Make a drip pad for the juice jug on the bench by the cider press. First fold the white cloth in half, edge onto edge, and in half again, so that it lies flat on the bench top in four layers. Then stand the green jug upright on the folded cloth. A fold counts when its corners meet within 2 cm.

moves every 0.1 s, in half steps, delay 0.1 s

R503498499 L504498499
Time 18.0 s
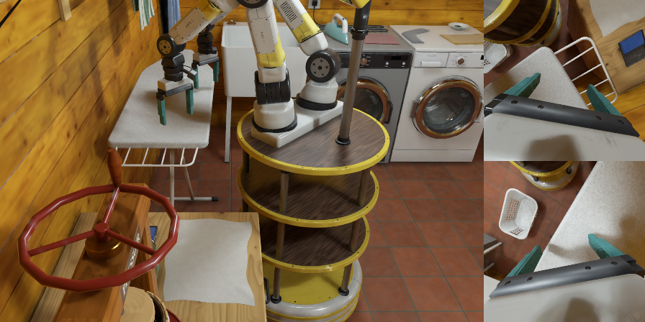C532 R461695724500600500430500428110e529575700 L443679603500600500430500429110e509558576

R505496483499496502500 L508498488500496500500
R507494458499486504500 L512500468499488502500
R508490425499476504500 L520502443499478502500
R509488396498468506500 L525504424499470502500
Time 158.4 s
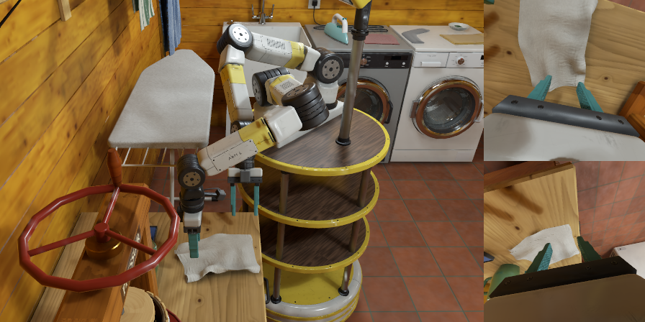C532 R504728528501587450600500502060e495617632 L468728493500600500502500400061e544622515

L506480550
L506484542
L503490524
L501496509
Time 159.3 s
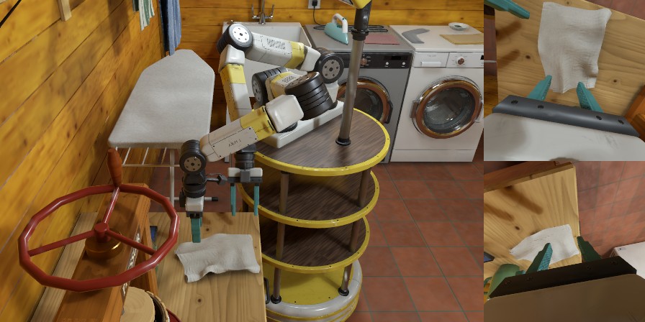C532 R505728528501587450600500502060e495617632 L466727502500600500507500400061e542620516

L466542515500476500460
L466540515499476502460
L471540512499480502476
L483536507500488500500
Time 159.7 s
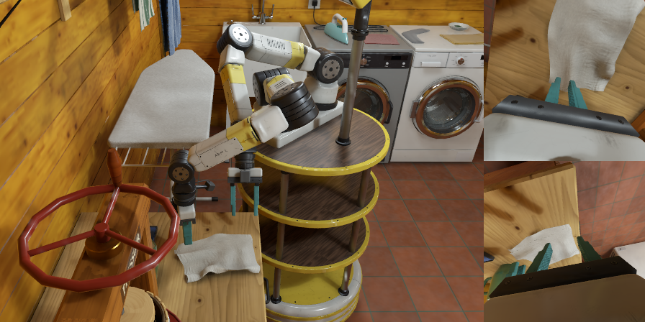C532 R504728528501587450600500502060e495617632 L459736505500600500522500403012e535624514

L493532502
L499528502
L502524501
L502520501
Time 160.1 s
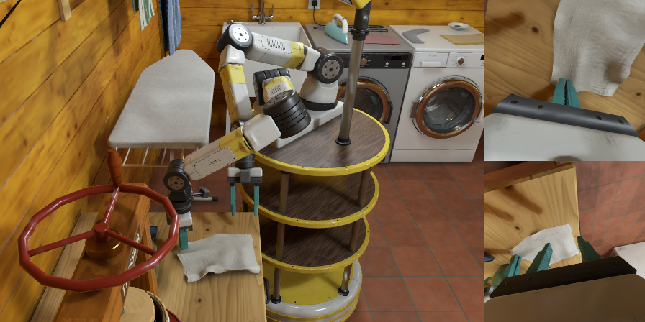C532 R504728528501587450600500502060e495617632 L456743506501600500528500404004e531629512

L502518501
L502510501e490502499
hold
L502502501500500500497
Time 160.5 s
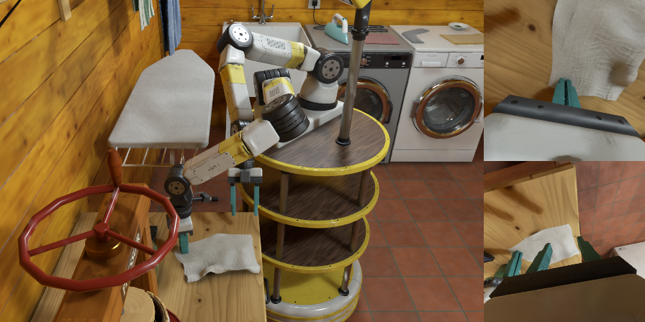C532 R504728528501587450600500502060e495617632 L456747506500600500528500404004e530631512

hold
hold
L502502501500500500509
hold
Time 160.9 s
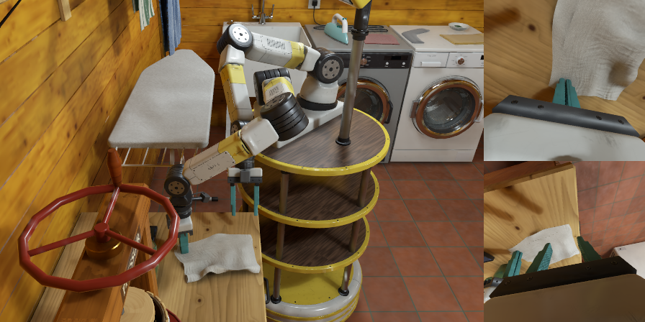C532 R504728528501587450600500502060e495617632 L456747506500600500528500404000e530631512

hold
hold
hold
hold
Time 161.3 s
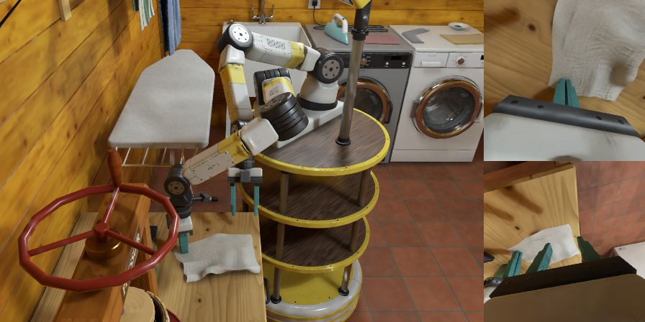C532 R504728528501587450600500502060e495617632 L456747506501600500528500404003e530631512

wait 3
L502502507
L502500515
L500500519
L500502519
L500502519
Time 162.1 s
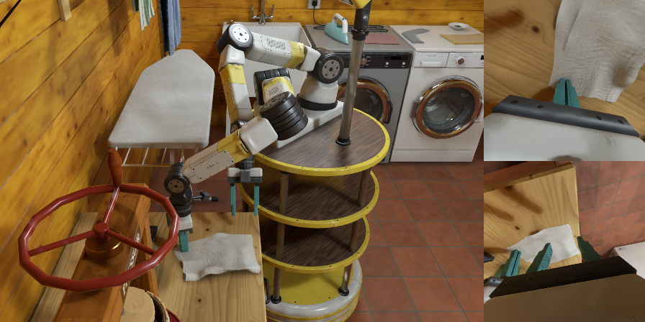C532 R504728528501587450600500502060e495617632 L456747508500600500528500404003e529630512

L501500517
L501502511
hold
hold
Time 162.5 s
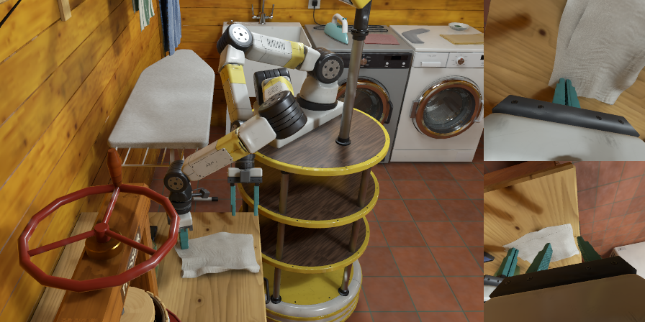C532 R504728528501587450600500502060e495617632 L456747511501600500527500404003e529629512

L503480503500500500514
L506462506500500500521
L522460509499506502500
L541470515500514500526
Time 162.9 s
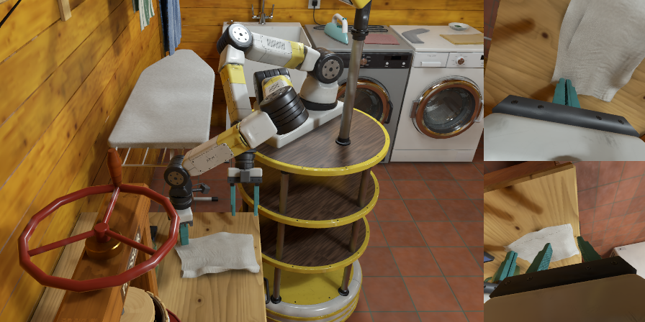C532 R504728528501587450600500502060e495617632 L458741512500600500526500403013e531624513

L552482520498518499500
L554488523498518499504
L556490521498518499500
L556492521500518500503
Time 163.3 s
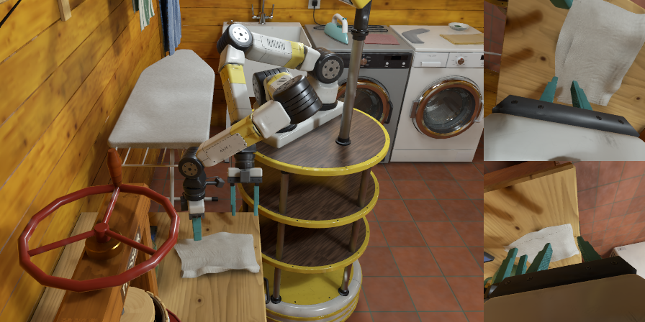C532 R504728528501587450600500502060e495617632 L469738516500600498512498401033e540618516

L552492520500518500500
L543492517498514499500
L526496512500508500500
hold
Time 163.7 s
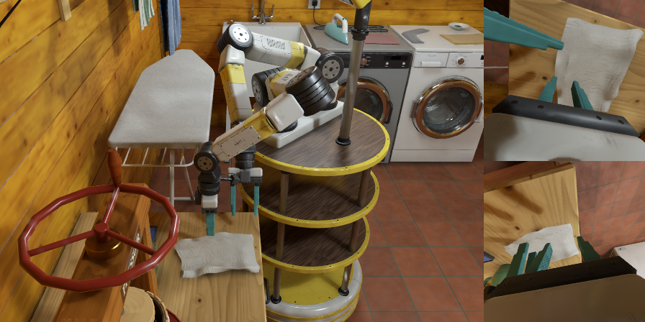C532 R504728528501587450600500502060e495617632 L478737520500600497502497400036e547614518

hold
hold
L502510501500526500503
L502522501500552500506e500524492
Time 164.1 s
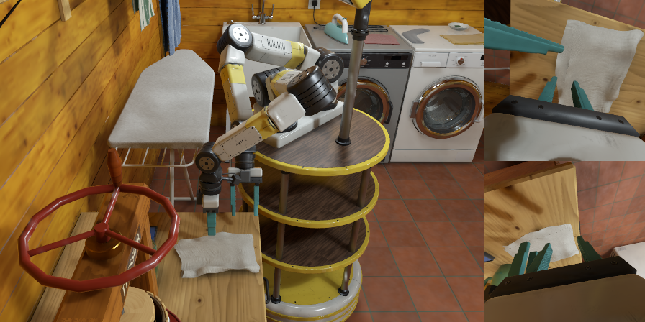C532 R504728528501587450600500502060e495617632 L478738520500600498494498400036e547615518

L504524501500558500500e501526490
L504522501500550500500
L502522501500530500500
L501522502
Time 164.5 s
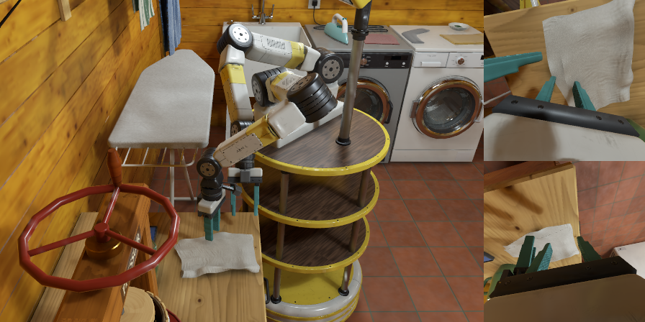C532 R504728528501587450600500502060e495617632 L478743520499600498461498408042e547619517

L502520501
L502518501
L502512501
hold
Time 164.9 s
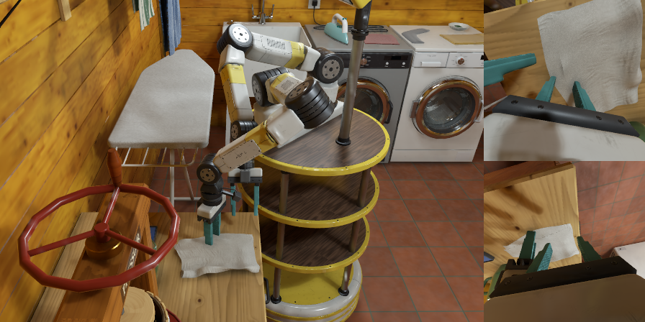C532 R505728528501587450600500502060e495617632 L478747520499600498460498409042e546623515

L502502501498500501500
hold
hold
L502502501500500500500
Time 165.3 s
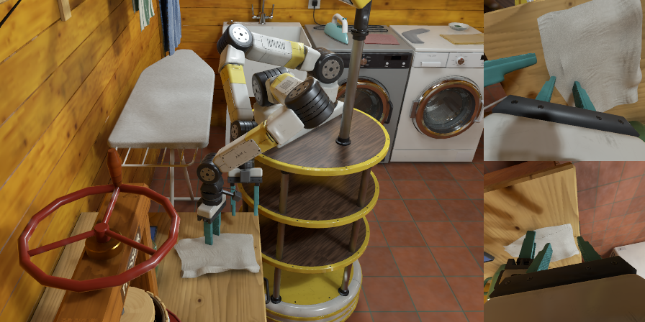C532 R504728528501587450600500502060e495617632 L478747520499600498459498409042e546623515

L502502501500500500493
hold
hold
L502502501499500502504
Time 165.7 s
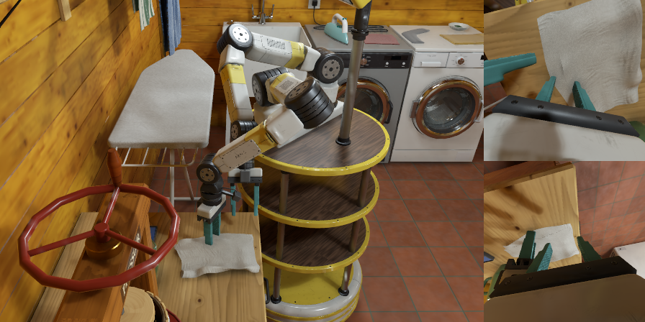C532 R504728528501587450600500502060e495617632 L478747520500600498459498409041e546623515

hold
hold
L502502499500498500492
hold
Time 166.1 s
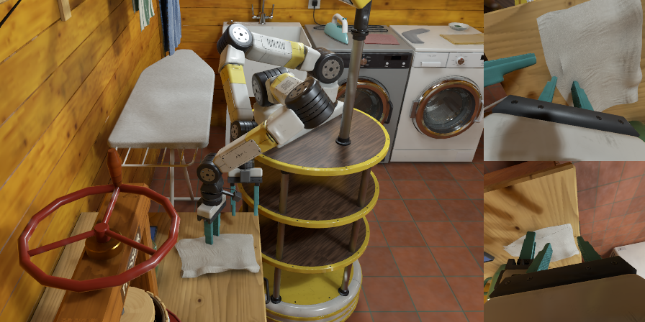C532 R504728528501587450600500502060e495617632 L478747520499600498459498409036e546623516

hold
hold
hold
L502502501498500499494
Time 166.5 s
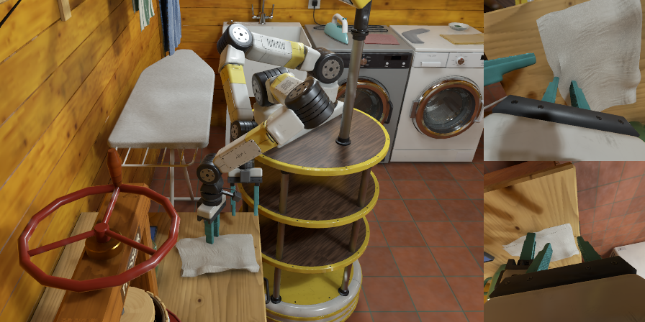C532 R504728528501587450600500502060e495617632 L478747520499600498459498409028e546623515

hold
hold
hold
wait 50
L502478501
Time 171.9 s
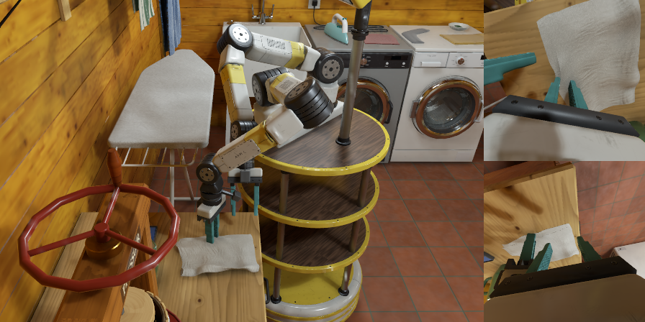C532 R504728528501587450600500502060e495617632 L478747520500600498459498409022e546623515

L501454496499498502512
L496442484502486501500
L490442472502470501527
L486442458502460501500
